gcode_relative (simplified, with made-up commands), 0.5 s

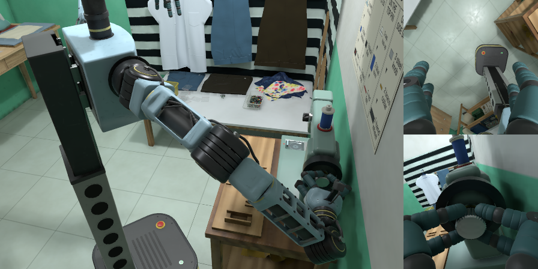R 438 -522 205, 70 71 0, 69 -67 -26, 9, tips 19 -12 107, 19 13 107, -19 13 108, -19 -13 107. L 382 291 475, 0 0 -100, 0 -100 0, 112, tips 19 66 131, 19 -66 131, -19 -66 131, -19 66 131. Base. Camera -116 -927 819, 36 72 -59, 87 -48 -5

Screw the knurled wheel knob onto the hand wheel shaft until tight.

T1 G91 G1 X-1.0 Y-1.5 Z0.1 A1.9 B1.5 C-0.5 S0.0
